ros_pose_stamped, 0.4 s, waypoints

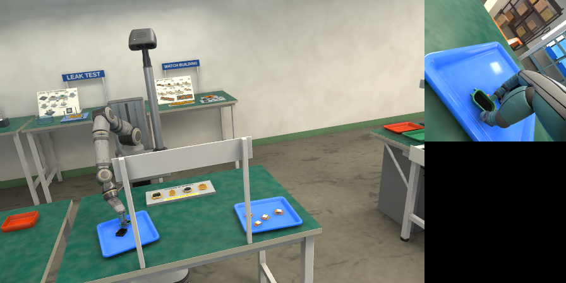R 563 -62 18, 3 1 -100, 93 37 3, 14, tips 13 19 105, 13 55 106, 5 36 62. Base. Camera 1790 105 777, -92 19 -34, 23 97 -9
pose: {position: {x: 0.5633, y: -0.0622, z: 0.0176}, orientation: {x: 0.561, y: 0.828, z: 0.012, w: 0.009}}
gripper: {position: 0.0137}
thumb: {thumb_x: 0.0126, thumb_y: 0.0192, thumb_z: 0.1047}
index: {index_x: 0.0127, index_y: 0.0546, index_z: 0.1062}
middle: {middle_x: 0.0053, middle_y: 0.0364, middle_z: 0.0623}
base: {forward: 0.0000, left: 0.0000, turn_left: 0.000}

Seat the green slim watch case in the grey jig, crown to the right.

pose: {position: {x: 0.5534, y: -0.0522, z: 0.0456}, orientation: {x: 0.600, y: 0.800, z: 0.012, w: 0.005}}
gripper: {position: 0.0000}
thumb: {thumb_x: 0.0139, thumb_y: 0.0314, thumb_z: 0.1013}
index: {index_x: 0.0147, index_y: 0.0424, index_z: 0.1022}
middle: {middle_x: 0.0053, middle_y: 0.0365, middle_z: 0.0578}
base: {forward: 0.0000, left: -0.0001, turn_left: 0.000}
